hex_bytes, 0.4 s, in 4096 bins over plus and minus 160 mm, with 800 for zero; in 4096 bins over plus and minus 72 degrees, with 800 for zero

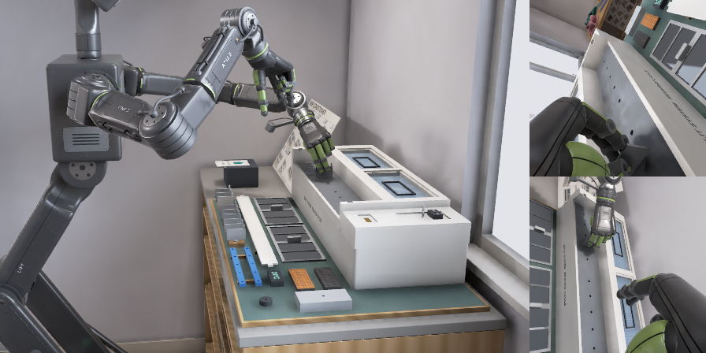R 28 243 1518, 24 97 -9, 46 -3 89, 96, tips 15 -12 123, 23 106 124, 6 106 125, -10 40 66, -22 39 59. L 175 475 1851, 44 89 -12, -4 16 99, 0, tips 16 -41 123, 25 -53 125, 7 -52 125, -10 -43 55, -22 -42 51. Base. Camera 639, 0 26 97, 100 -1 0

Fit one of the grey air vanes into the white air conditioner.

800800800800800800000800800800800800800800800800800800800800800800819801833800800800FC57BCA269468626A38A482B6CB8AD800800800800800800800800800
